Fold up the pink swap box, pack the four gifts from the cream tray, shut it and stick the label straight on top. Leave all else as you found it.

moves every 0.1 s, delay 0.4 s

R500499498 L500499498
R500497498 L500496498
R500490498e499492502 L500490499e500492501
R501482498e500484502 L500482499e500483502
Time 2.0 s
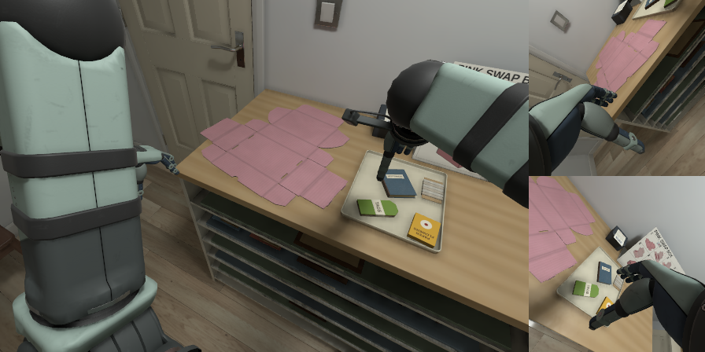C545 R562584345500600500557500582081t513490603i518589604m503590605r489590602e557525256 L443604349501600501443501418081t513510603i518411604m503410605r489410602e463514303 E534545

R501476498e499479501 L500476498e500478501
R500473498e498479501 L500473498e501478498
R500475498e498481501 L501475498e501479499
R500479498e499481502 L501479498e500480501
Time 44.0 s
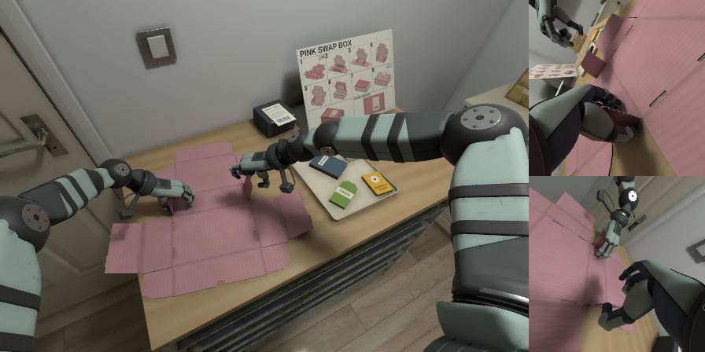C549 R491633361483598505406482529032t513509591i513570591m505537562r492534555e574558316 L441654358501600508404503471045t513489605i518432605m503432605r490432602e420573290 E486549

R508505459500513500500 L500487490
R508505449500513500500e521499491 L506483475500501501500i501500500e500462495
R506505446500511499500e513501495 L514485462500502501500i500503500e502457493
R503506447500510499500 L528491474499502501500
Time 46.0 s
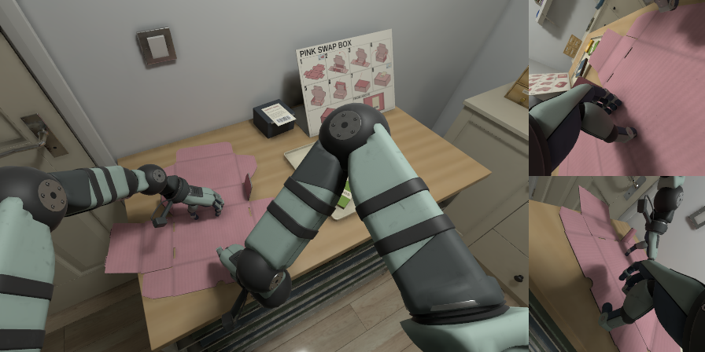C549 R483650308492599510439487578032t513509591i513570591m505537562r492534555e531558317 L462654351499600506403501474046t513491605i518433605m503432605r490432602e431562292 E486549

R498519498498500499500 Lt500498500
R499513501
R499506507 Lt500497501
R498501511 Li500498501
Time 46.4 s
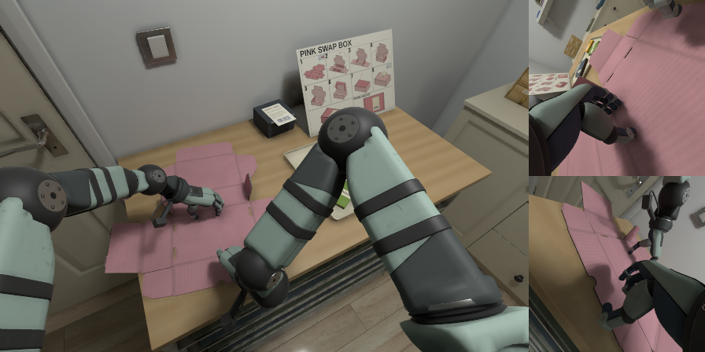C549 R483653308493599509439489578032t513509591i513570591m505537562r492534555e532560318 L462654351500600506403501474046t513491604i518433605m503432605r490432602e431562292 E486549

R498500509
Lt500497500
Li500497501
hold
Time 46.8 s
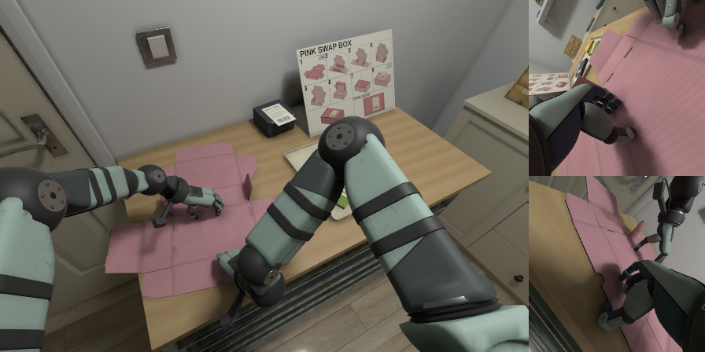C549 R482658310494600507438491578032t513509591i513570591m505537562r492534555e533564319 L462654351499600506403501474046t512490604i518433605m503432605r490432602e431562292 E486549

Rt499502499
R500501503
R500501504
Rt498503499
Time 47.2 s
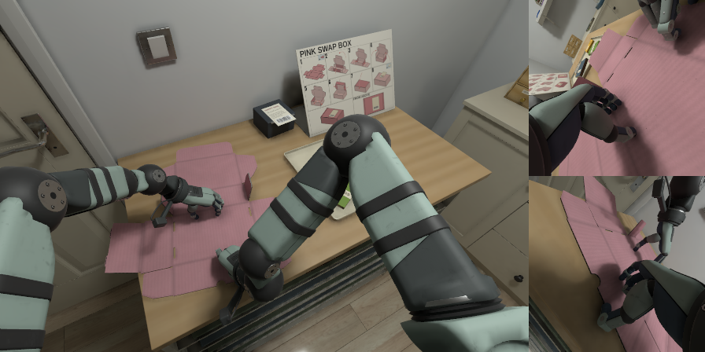C549 R481658311494600506438491578033t513508591i513570591m505537562r492534555e534564320 L462654351499600506403501474045t512489605i518433605m503432605r490432602e431562293 E486549

Li500496500
Lt501499500
Rt497503499
R499501503
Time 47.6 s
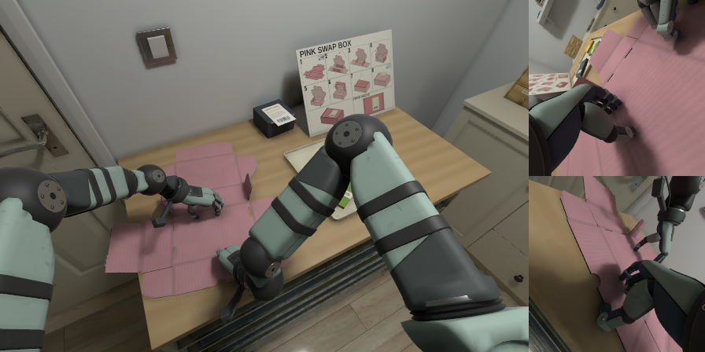C549 R481658312494600506438492578033t514508591i513570591m505537562r492534555e535564320 L462654351500600506404501474044t512489604i517433606m503432605r490432602e430562293 E486549

R499501505501500500500 Lt501500500
R499501506 Li501497500
Rt497503499
R499500504 Lt501501500
Rt497503499
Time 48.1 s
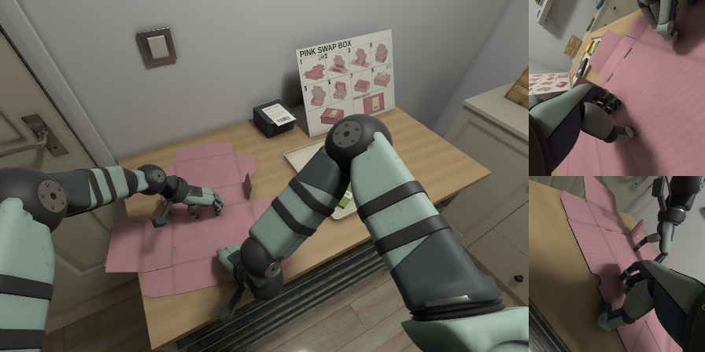C549 R481658312494600506438492578032t513508591i513570591m505537562r492534555e535564320 L462654351500600506404501474044t512488604i517432605m503432605r490432602e430562293 E486549

Lt502501501
R499499503 Li502499501
R500495503e506499501
R500490503501499501500e508495501 L499507497
R500487503503498502500t498503499 Li501500500
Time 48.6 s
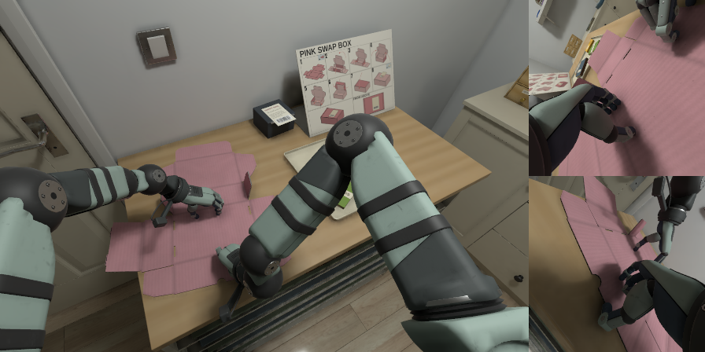C549 R481658312495600506438492578032t513509591i513570591m505537562r492534555e535563320 L462654351499600506404501474045t512489604i517431605m503432605r490432602e430562293 E486549

R499484503504497503500 Lt501501500
R498482504505494505500
R497482503506491505500t500499500 Li501501500
R497481506506488506500t502498500
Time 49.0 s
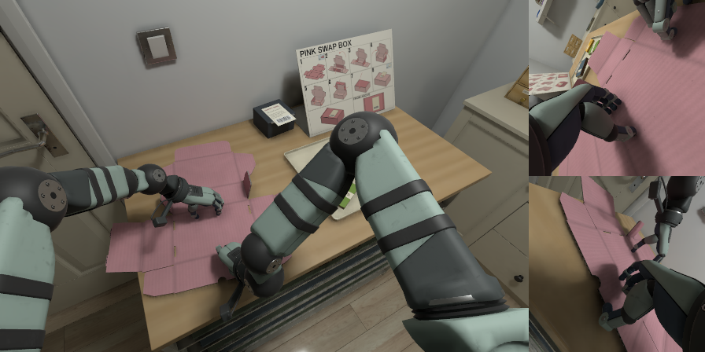C549 R481656312494600507438491578032t512509591i513570591m505537562r492534555e537563319 L462654351499600506404501474046t513489605i518430606m503432605r490432602e431562292 E486549

R496480508506486507500
R495479513508485507500 Lt501501499i500502500
R494482515509484507500
R493486517509484507500t500499500
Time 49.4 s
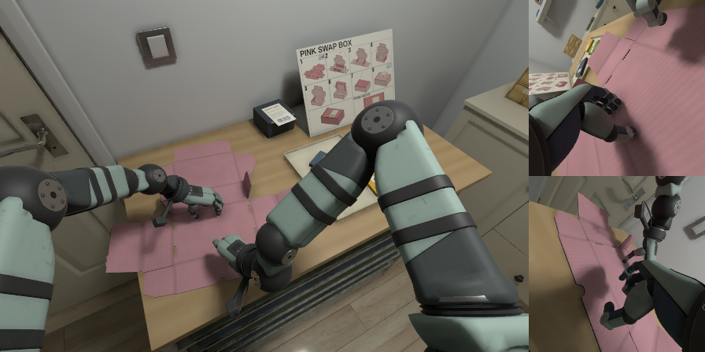C549 R480649314486598514431480569030t511511591i513570591m505537562r492534555e543558319 L462654351499600506404501474046t513489605i518430605m503432605r490432602e431562292 E486549

R493490518508484506500 Lt501500500i501502501
R493495518507484503500
R494500519506485499500e505501500
R497506519505487495500 Li501502500
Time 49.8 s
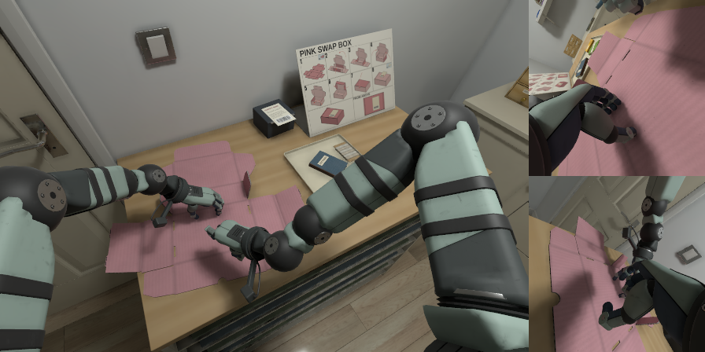C549 R477641320472594520420466549031t513510591i513570591m505537562r492534555e561558319 L462654351499600506404501474046t513490604i517431605m503432605r490432602e430562292 E486549

R501511518503489493500 Lt499499500
R504513515503490493500
R504514513503491493500 Lt499499501
R504515512503493494500 Li501503500
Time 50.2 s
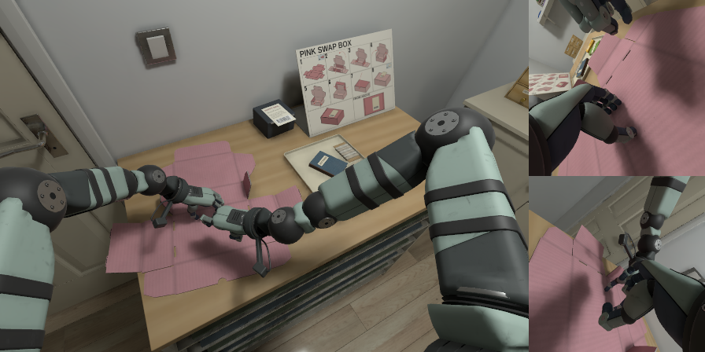C549 R474640329466591522412461526031t513509591i513570591m505537562r492534555e567561319 L462655351500600506404502474046t513490604i517431606m503432605r490432602e430562292 E486549

R504510508501496496500
R505496499497500498500
R508482490493505500500 Lt499499500
R514475486491509499500
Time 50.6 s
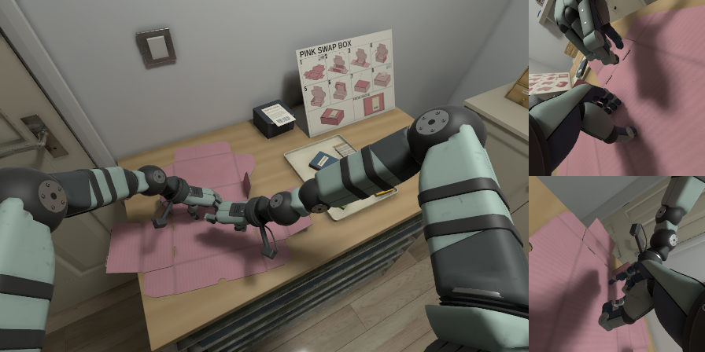C549 R476646336472594522405470511031t513509591i513570591m505537562r492534555e564560319 L462655351500600506404501473046t513490604i518431605m503432605r490432602e430562292 E486549

R520476486491511497500
R530483489491512495500
R539490491492513493500 Lt498498500i501503501
R542493491493513493500e528485482
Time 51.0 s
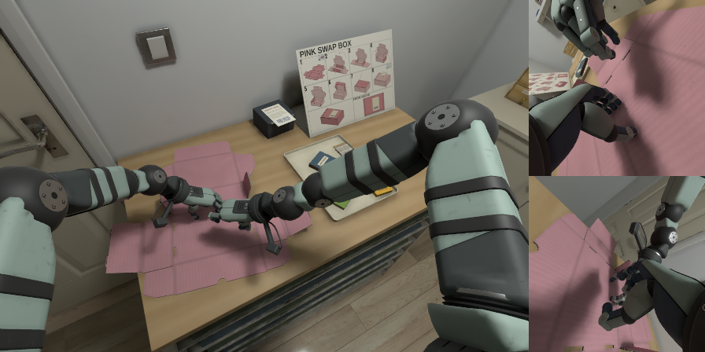C549 R479644335475595518405472513031t513509591i513570591m505537562r492534555e566557318 L462655351499600506404501473046t513490605i518432605m503432605r490432602e431562292 E486549

R538495492493511494500
R523497496496506496500 Li501503500
R507499499499502498500
hold
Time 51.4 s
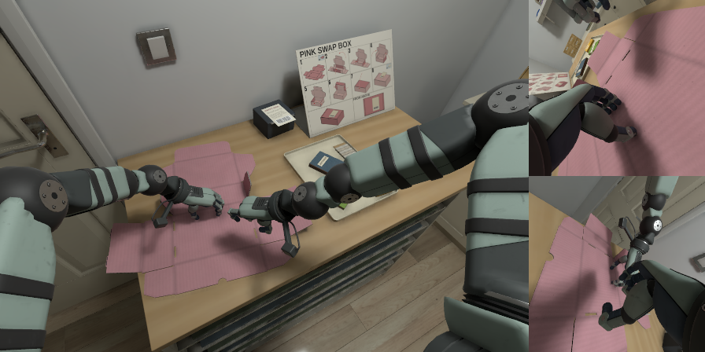C549 R495636329485599508408483536031t513509591i513570591m505537562r492534555e575547312 L462655351499600506404501473046t513490605i518432605m503432605r490432602e431562292 E486549

Lt500499499
hold
hold
R498499499
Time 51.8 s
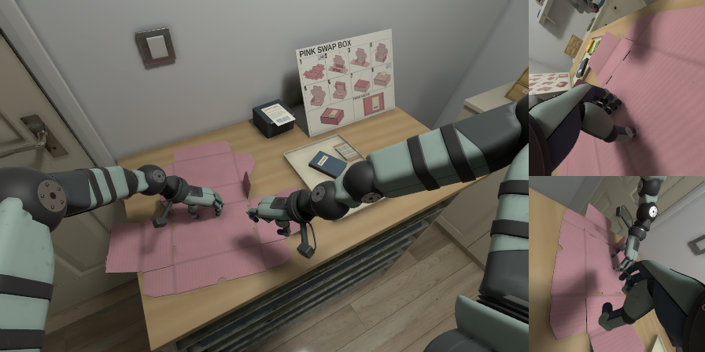C549 R503635328490599505411489544031t513509591i513570591m505537562r492534555e583543307 L462654351500600506404501473045t512489605i518432606m503432605r490432602e430562292 E486549

Lt501501500
Lt501501501
hold
hold
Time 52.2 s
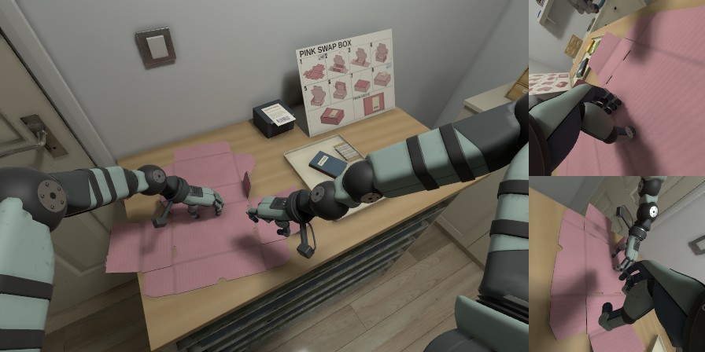C549 R503635328490599505411489544031t513509591i513570591m505537562r492534555e583543307 L462654351500600506404502474044t512488604i518432605m503432605r490432602e430562292 E486549

R490507490500507500500 Lt501502500i500502500
R480516481500513500500 L497508496t501502500
R477519477500516500500 L497509496
R477519477501516501500 L496510496
